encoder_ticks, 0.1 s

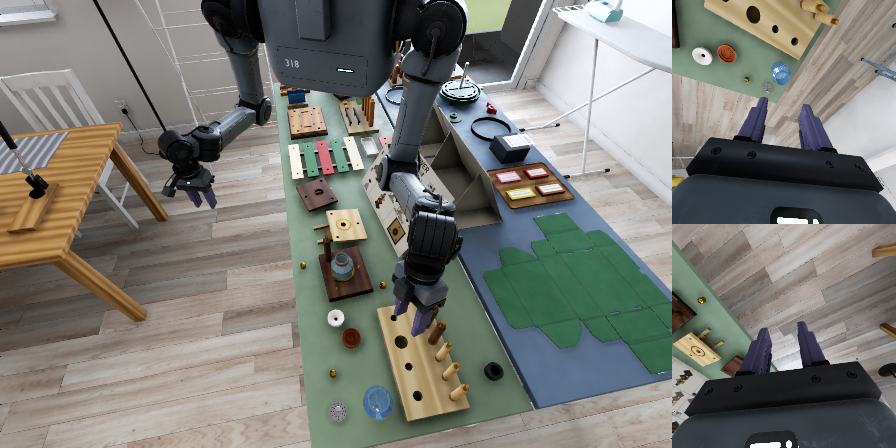R joints -20 11 2 128 33 -111 138, 300 -328 281, 0 0 -100, 21 -98 0, 38. L joints 10 -6 21 114 -20 -104 -45, 496 333 361, 31 3 -95, 64 74 23, 45. Torso joints 786. Base. Camera 767 295 974, -58 -24 -78, -34 94 -3
1823,2172,2073,3500,2421,786,3621,38,2162,1974,2285,3341,1824,867,1537,45,786,0,0,2048

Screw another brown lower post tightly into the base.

1823,2173,2073,3500,2421,786,3621,38,2150,1994,2351,3307,1836,847,1514,40,786,0,0,2048
